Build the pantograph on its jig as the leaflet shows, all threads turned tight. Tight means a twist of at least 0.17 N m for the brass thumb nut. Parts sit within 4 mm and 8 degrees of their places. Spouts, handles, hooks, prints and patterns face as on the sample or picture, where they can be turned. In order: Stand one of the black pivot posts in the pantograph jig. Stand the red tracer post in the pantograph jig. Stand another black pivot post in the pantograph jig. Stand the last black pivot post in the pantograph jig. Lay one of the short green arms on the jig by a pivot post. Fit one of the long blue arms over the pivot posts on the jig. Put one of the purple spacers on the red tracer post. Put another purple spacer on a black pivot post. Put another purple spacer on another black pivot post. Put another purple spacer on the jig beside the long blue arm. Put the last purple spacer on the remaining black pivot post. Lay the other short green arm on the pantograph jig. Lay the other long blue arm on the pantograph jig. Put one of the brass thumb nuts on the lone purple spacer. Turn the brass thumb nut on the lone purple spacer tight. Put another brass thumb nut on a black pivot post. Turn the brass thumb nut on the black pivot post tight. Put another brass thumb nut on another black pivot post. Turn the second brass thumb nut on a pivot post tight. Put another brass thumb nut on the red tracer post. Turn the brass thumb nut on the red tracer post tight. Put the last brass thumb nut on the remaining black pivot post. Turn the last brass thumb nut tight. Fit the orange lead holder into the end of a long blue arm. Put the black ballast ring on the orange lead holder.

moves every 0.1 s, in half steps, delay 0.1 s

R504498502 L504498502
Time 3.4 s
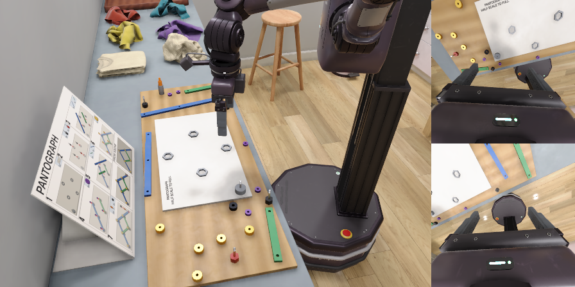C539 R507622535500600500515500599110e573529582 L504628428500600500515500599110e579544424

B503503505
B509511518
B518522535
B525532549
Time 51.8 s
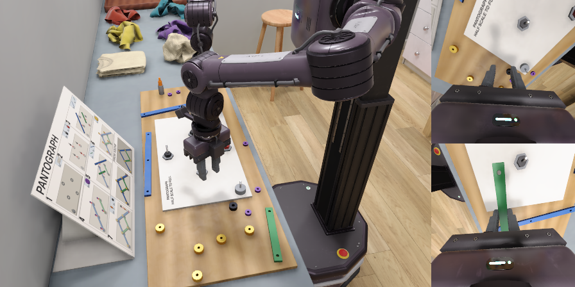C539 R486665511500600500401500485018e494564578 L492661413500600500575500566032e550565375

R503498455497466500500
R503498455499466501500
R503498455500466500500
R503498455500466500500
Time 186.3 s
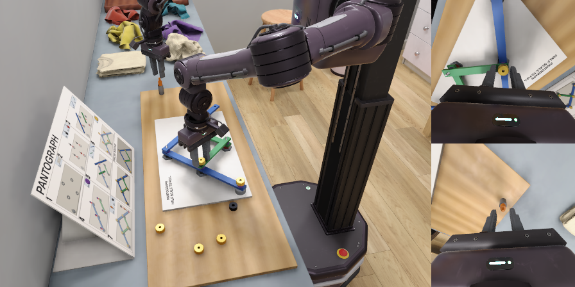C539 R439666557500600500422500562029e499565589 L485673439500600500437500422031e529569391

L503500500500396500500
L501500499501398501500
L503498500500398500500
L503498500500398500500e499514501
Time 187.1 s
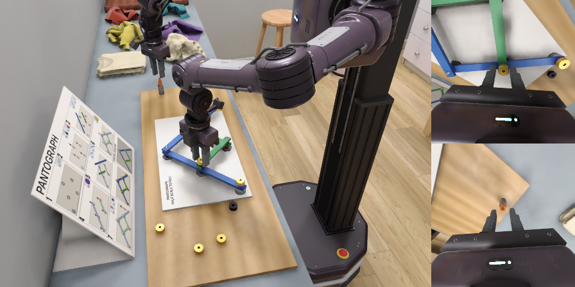C539 R439666557500600500422500562029e499566590 L485673439500600500578500437031e532578389

L501500499500398500500e494494506
L500500500500398500500
L503498500500398500500e497502503
L503498497500398500500e497496503
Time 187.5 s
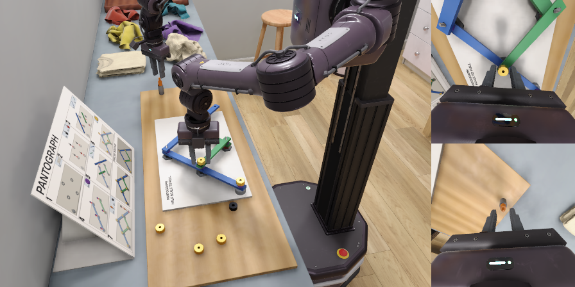C539 R439666557500600500422500562029e499565589 L485674439500600500599500511031e532579389

L501498499500398500500
L503500500500396500500e494500506
L503500500500396500500
L501498499500398500500e497502503
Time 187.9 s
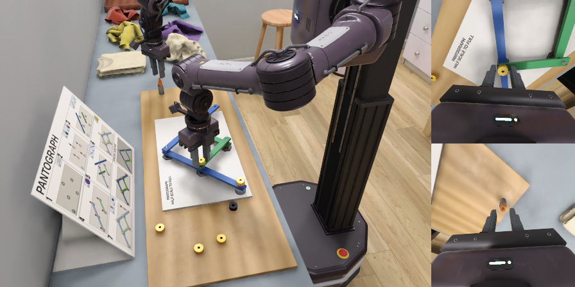C539 R439666557500600500422500562029e499565589 L485674439500600500562500578031e532579389

L504500499500398500500e494496506
L500496500500398500500
L503498500500404500500
L503500500500440500500
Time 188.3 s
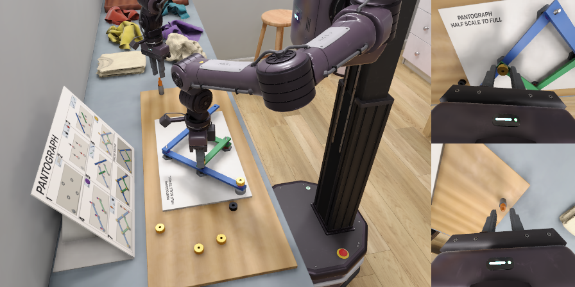C539 R439666557500600500422500562029e499565589 L485673439500600500490500599031e532579389

hold
hold
L501498499500500500469
hold
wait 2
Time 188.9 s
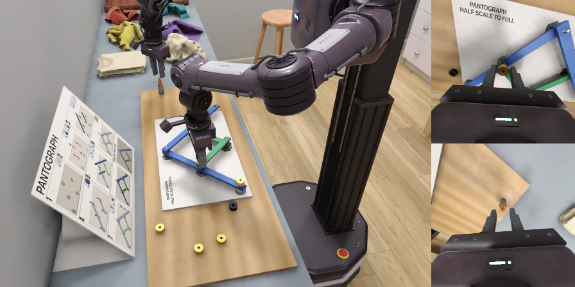C539 R439666557500600500422500562029e499565589 L485673439500600500472500596031e533581389

hold
hold
L503500500500508500500e496494504
L503500500500544500500e493484504
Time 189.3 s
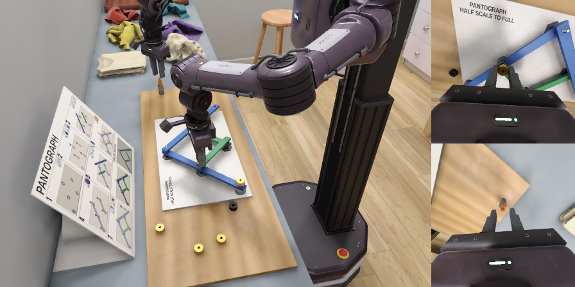C539 R439666557500600500422500562029e499565589 L485673439500600500472500596023e533581389

L503500500500582500500
L503500500500600500500
L503500500500602500500
L503500500500602500500e493480507
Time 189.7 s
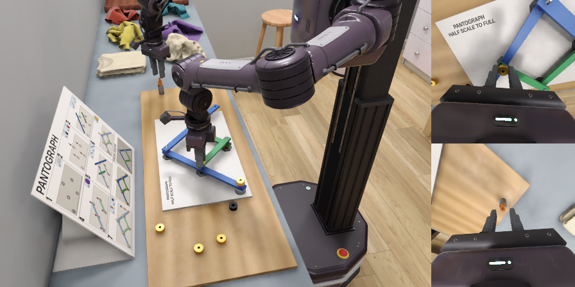C539 R439666557500600500422500562029e499565589 L485673439500600500525500597023e532577389

L503500500500602500500
L503500500500602500500
L503500500500602500500
L501500499500604500500e490476510
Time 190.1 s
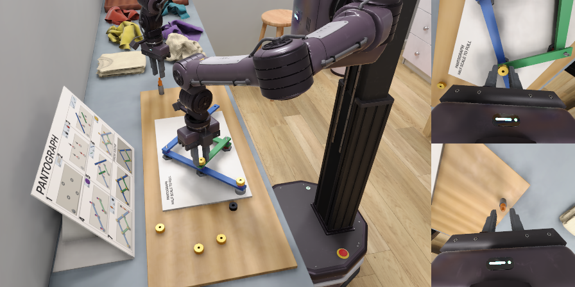C539 R439666557500600500422500562029e499565589 L485674439500600500586500552023e530573390

L501500499501604501500
L501500499501602501500
L503500500500602500500
L503500500500602500500e490476513
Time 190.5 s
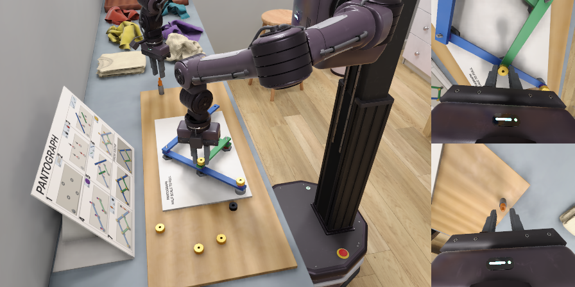C539 R439666557500600500422500562029e499565589 L485674439500600500597500476023e529569391

L503500500500602500500
L503500500500602500500
L503500500501602501500e490476518
L501500499501604501500e494486511
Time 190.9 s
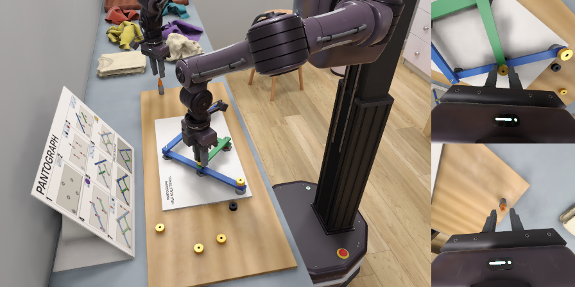C539 R439666557500600500422500562029e499565589 L485674439500600500543500410023e527562394

L503498500500604500500e496496507
L501500501500602500500e496504504
L501500501500602500500e496502504
L503500500503602500500e499504501
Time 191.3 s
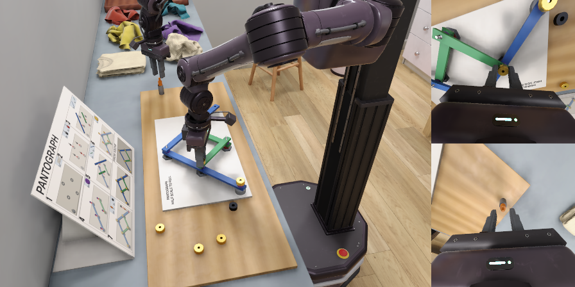C539 R439666557500600500422500562029e499565589 L485674439500600499475499403023e527561395

L503500500503602500500e499504501
L503500500500602500500e500510497
L503500500500602500500
L503500500501602499500e497506503
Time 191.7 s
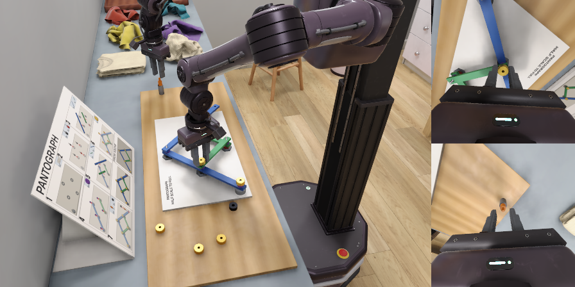C539 R439666557500600500422500562029e499565589 L485674439500600500414499449023e527561395

L503500500501604499500
L503500500500604500500
L503500500500594500500
L503500500500558500500
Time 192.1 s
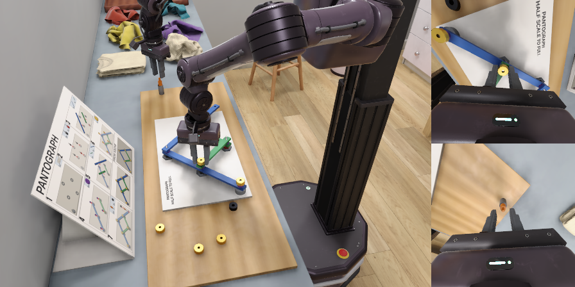C539 R439666557500600500422500562029e499565589 L485674439500600500403500525023e527559396

hold
hold
L503498500501500499500
hold
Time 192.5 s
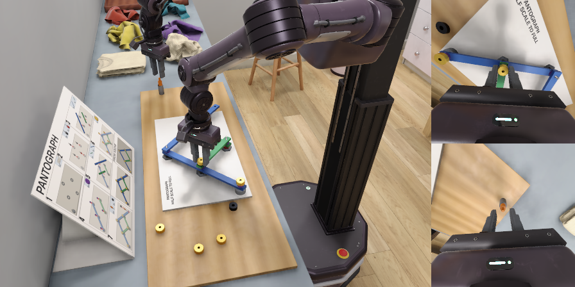C539 R439666557500600500422500562029e499565589 L485674439500600500413500549023e526558397

hold
L503500500500500500510
L503500500500500500508
hold
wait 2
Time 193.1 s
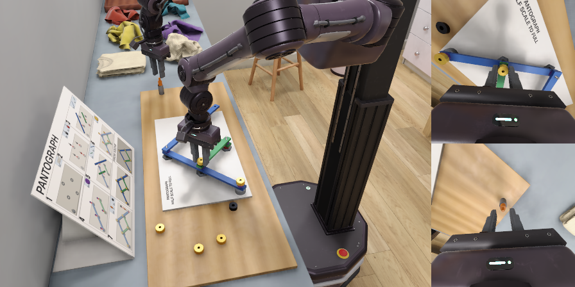C539 R439666557500600500422500562029e499565589 L485674439500600500413500549023e526558397

hold
L501498499500492500500
L501498499500456500500
L501498499500418500500
